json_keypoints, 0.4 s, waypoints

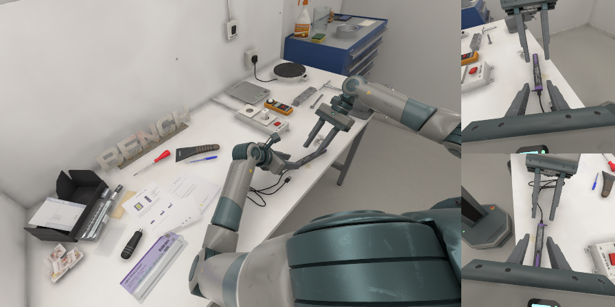R 657 62 935, -27 50 -82, 87 49 1, 46. L 619 144 911, 39 -68 -62, -87 -50 0, 46. Camera 35 326 1568, 70 6 -71, -1 -100 -9
{"right": {"points": [690.0, 1.6, 1033.3, 628.2, 45.6, 934.6, 686.1, 78.1, 935.1]}, "left": {"points": [572.4, 225.4, 985.7, 590.5, 127.2, 911.3, 647.9, 160.2, 911.2]}}

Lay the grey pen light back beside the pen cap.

{"right": {"points": [709.0, -118.9, 1073.7, 646.5, -75.4, 975.2, 704.1, -42.5, 975.5]}, "left": {"points": [600.9, 175.3, 1007.7, 606.8, 99.1, 909.4, 664.2, 132.2, 909.5]}}
